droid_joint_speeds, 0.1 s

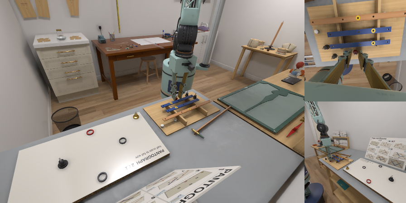R joints -5 24 144 0 13 -28, 476 38 54, 0 0 -100, 55 -83 0, 30. Torso joints 37. Base. Camera 1213 64 512, -79 -19 -58, -26 97 3

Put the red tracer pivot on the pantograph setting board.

[0.01, 0.07, 0.01, 0.00, -0.08, 0.00, 0.83, 0.000, 0.000, 0.000, 0.00]
